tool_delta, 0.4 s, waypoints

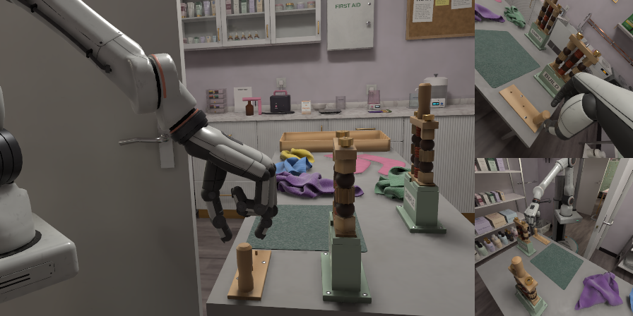R -2 264 661, 0 100 -1, 99 0 10, 22, tips 21 36 177, 22 96 178, 8 62 105, -14 57 94, -30 55 85. Base. Camera 1187, -1 20 98, 100 5 0

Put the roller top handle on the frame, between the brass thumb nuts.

R501500510t501500500i501500500m501500500r500500500l500500500 B499500500
